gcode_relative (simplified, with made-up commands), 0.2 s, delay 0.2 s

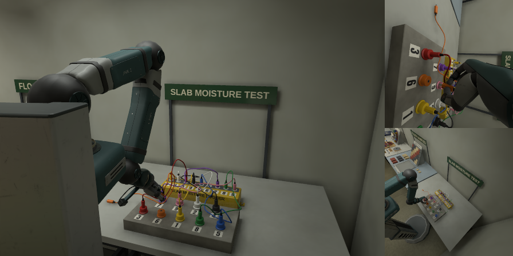R 394 -134 119, 24 -61 -75, 92 39 -2, 3, tips 17 33 108, 18 55 110, 6 46 62. Base. Camera -420 -315 597, 96 9 -25, 9 -100 0

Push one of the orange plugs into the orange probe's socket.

G91 G1 X-0.2 Y0.2 Z-1.2 A0.0 B0.0 C0.0 S0.0
M100 (thumb) -0.4 -4.8 3.7
M100 (index) -2.0 5.0 7.1
M100 (middle) 0.0 0.0 -1.6
